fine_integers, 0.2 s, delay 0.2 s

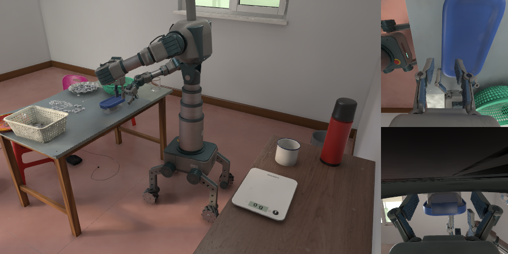R 485 48 665, 11 90 -42, -99 12 1, 96. L 452 110 738, 1 0 -100, 99 -14 1, 40. Base. Camera -619 1601 1480, 32 -82 -47, -93 -37 2
48520,4806,66495,-14041,15996,9098,9600,45217,11001,73753,23632,20622,92,4019,0,0,0

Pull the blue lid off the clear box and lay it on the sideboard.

49127,8788,66017,-14048,16022,9021,9600,45188,10846,72487,23608,20611,114,4016,5,0,0
